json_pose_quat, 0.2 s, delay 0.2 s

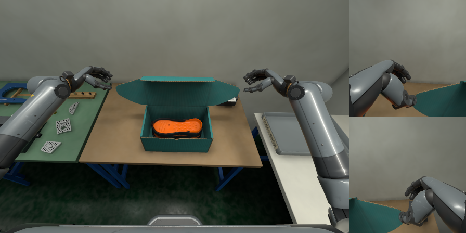R 629 -312 295, 31 70 -65, 95 -25 18, 44, tips 17 16 123, 26 77 124, 6 77 125, -15 77 121. L 645 291 293, 27 -71 -65, -96 -21 -17, 44, tips 17 -17 124, 26 -77 125, 6 -77 125, -15 -77 121. Base. Head 0 52. Camera 125 0 710, 62 0 -79, 0 -100 0
{"right": {"position": [0.629, -0.312, 0.295], "rotation": [0.187, -0.696, -0.582, -0.377], "gripper": 0.044, "thumb": [0.017, 0.016, 0.123], "index": [0.026, 0.077, 0.124], "middle": [0.006, 0.077, 0.125], "ring": [-0.015, 0.077, 0.121]}, "left": {"position": [0.645, 0.291, 0.293], "rotation": [0.197, 0.684, -0.598, 0.367], "gripper": 0.044, "thumb": [0.017, -0.017, 0.124], "index": [0.026, -0.077, 0.125], "middle": [0.006, -0.077, 0.125], "ring": [-0.015, -0.077, 0.121]}, "base": [0.000, 0.000, 0.000], "head": [0.002, 0.906]}

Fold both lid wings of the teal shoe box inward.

{"right": {"position": [0.630, -0.298, 0.284], "rotation": [0.187, -0.682, -0.592, -0.386], "gripper": 0.035, "thumb": [0.017, 0.021, 0.123], "index": [0.026, 0.073, 0.124], "middle": [0.006, 0.072, 0.125], "ring": [-0.015, 0.072, 0.121]}, "left": {"position": [0.644, 0.277, 0.280], "rotation": [0.192, 0.670, -0.611, 0.376], "gripper": 0.034, "thumb": [0.017, -0.022, 0.124], "index": [0.026, -0.072, 0.125], "middle": [0.006, -0.072, 0.125], "ring": [-0.015, -0.072, 0.121]}}
